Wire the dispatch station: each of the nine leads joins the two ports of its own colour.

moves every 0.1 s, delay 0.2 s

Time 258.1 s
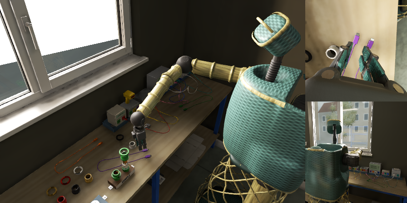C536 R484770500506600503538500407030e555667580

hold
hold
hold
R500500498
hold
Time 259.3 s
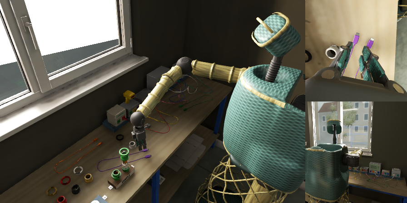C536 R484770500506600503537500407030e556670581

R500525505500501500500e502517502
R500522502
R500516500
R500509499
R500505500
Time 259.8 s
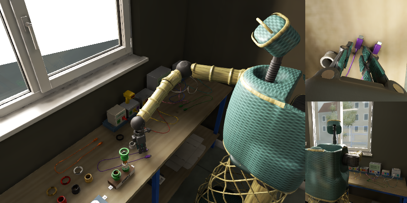C536 R483783502507600503535500406030e556677580

R500502501
hold
R500502501500501500500
hold
hold
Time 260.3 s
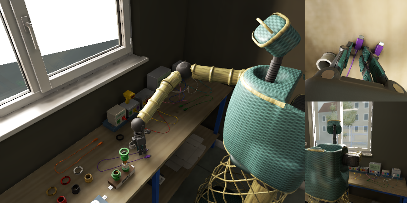C536 R484784502506600502535500406030e556678581

R500502500500500500490
R500502500500500500490
R501502500500500499475
hold
hold
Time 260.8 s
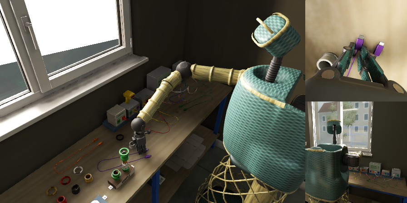C536 R483784502506600502535500406020e556678581

hold
R500498500
R500492500
R498483499e500492501
R496474498e499488500
R492467497500501500500e499482499
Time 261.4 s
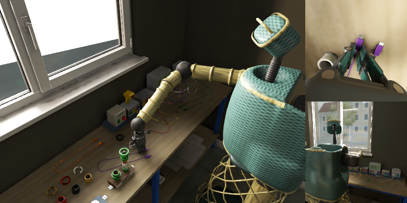C536 R483782503507600502535500406016e556676581

R489461495e498481497
R485454494501502500500
R483448494501503500500e497475492
R481441494500505500500e498472492
R482438495500507499500e498471490
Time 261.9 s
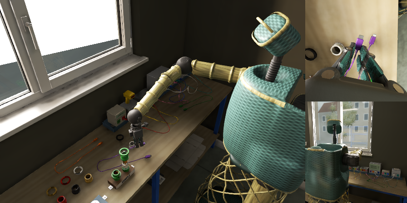C536 R479764501507600502533500406016e555667580

R482436495500510499500e498469488
R483437495500512499500e498470487
R483437496501514499500e499469485
R484437497501516498500e499471483
R485436497500517498500e500472483
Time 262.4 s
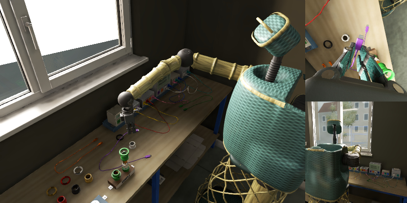C536 R468727497508600501516500401016e554647572

R486436498500518498500e501471483
R490435498500518498500e502471484
R495435497500516498500e504471485
R500435497500514498500e506470487
R506435498500513498500e508469490
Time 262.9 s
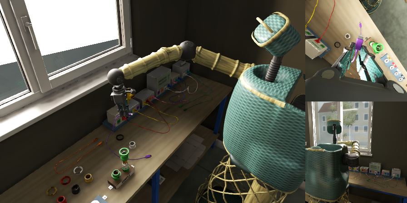C536 R461692496512599498483500401016e555632564

R512436498500510497500e510470493
R518437497499508497500e512470497
R523438497499506497500e514469500
R529441497499504497500e516470504
R532442496499503497500e521462501
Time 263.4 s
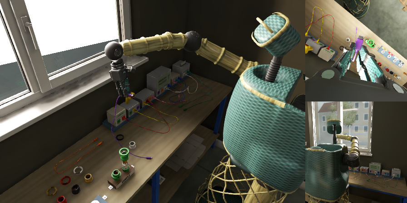C536 R466660495515599494465500406016e559618561

R533443497499502497500e524459499
R534443496499501497500e527456495
R533444496499501497500e527459494
R531446497499502497500e527461492
R528452498499502497500e526466490
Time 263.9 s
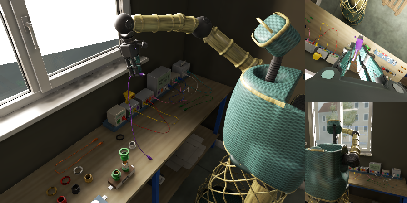C536 R484625492519598492460500408016e574592560

R524459498499501497500e520475492
R519467498499501498500e513485496
R513476498
R509484499
R506490499500500499500
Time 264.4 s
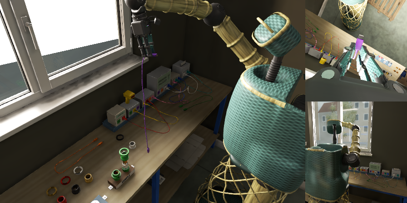C536 R497603491522597489457500410016e583581557

hold
hold
hold
hold
hold
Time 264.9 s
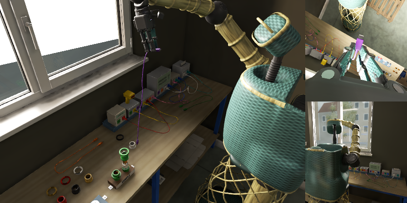C536 R500599491523597489457500410016e585579556

hold
hold
hold
hold
hold
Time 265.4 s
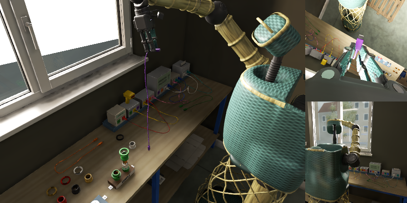C536 R500599491523597489457500410016e585579556

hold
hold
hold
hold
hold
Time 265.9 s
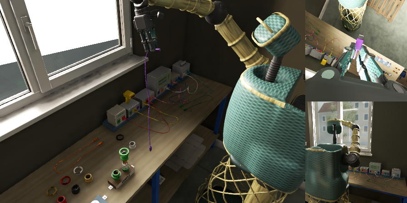C536 R500599491523597489457500410016e585579556

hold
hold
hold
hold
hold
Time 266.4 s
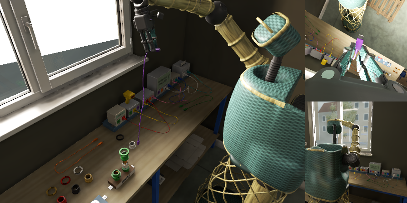C536 R500599491523597489457500410016e585579556

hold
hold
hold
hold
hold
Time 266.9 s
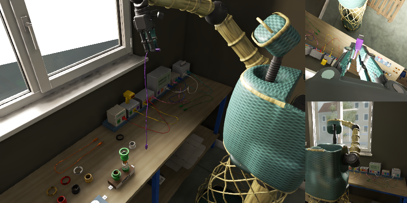C536 R500599491523597489457500410016e585579556

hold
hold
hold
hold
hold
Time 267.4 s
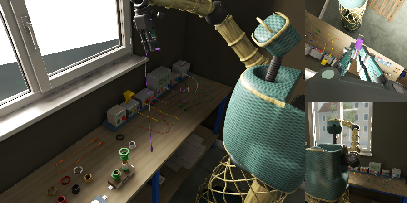C536 R500599491523597489457500410016e585579556

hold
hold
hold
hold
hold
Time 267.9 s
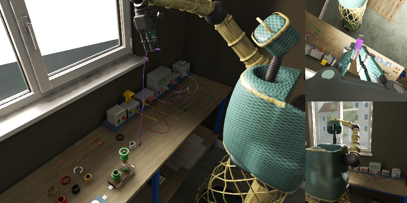C536 R500599491523597489457500410016e585579556

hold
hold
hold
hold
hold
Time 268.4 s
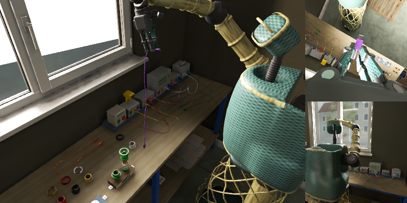C536 R500599491523597489457500410016e585579556

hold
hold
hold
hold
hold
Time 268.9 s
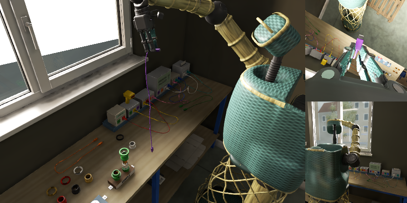C536 R500599491523597489457500410016e585579556

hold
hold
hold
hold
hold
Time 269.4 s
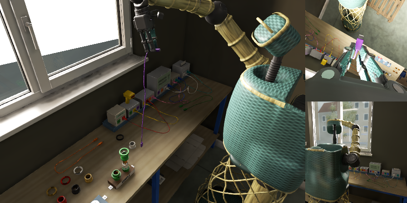C536 R500599491523597489457500410016e585579556

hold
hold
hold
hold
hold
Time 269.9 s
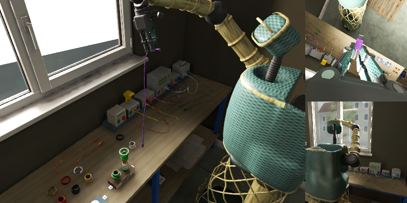C536 R500599491523597489457500410016e585579556

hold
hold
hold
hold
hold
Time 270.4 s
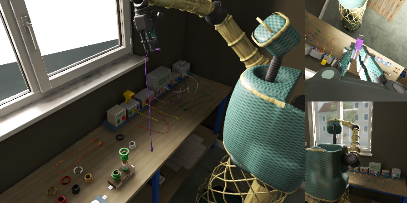C536 R500599491523597489457500410016e585579556

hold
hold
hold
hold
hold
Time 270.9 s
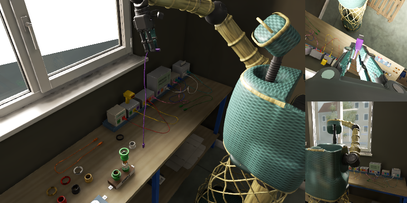C536 R500599491523597489457500410016e585579556

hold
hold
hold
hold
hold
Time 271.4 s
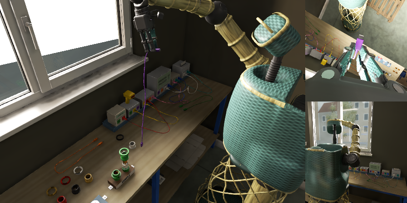C536 R500599491523597489457500410016e585579556

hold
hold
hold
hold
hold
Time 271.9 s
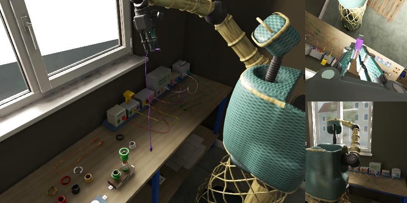C536 R500599491523597489457500410016e585579556

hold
R501498503499502500500
R503497506499504500500
R504496511500506500500
R506495514500507500500
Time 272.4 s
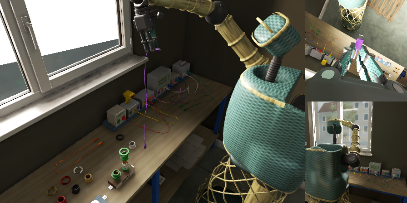C536 R500599491523597489456500410016e585579557

R508493517500510499500
R509492521500512499500
R510490526500514500500
R512490530499516500500
R514489534499519499500
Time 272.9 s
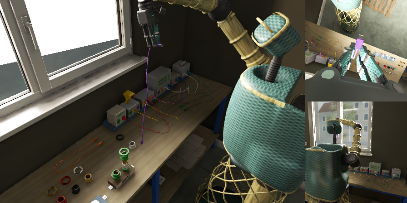C536 R504595500521596484440500420016e594575566

R515489537499521499500e528493530
R516490541500523499500e533493532
R518491545500526499500e538492532
R520491550499528499500
R522493553499530500500
